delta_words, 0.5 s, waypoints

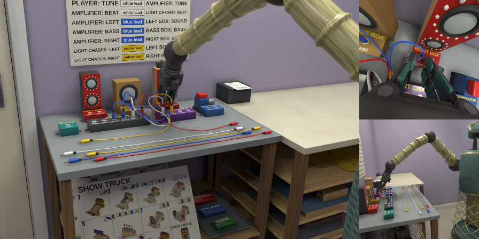R -42 440 1453, -15 88 45, 91 -5 42, 24. Base. Camera 503, 1 34 94, 100 -3 0

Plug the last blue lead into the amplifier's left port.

R right 6 up 98 near 59 tipnear 7 cw 6 tipleft 2 open 10
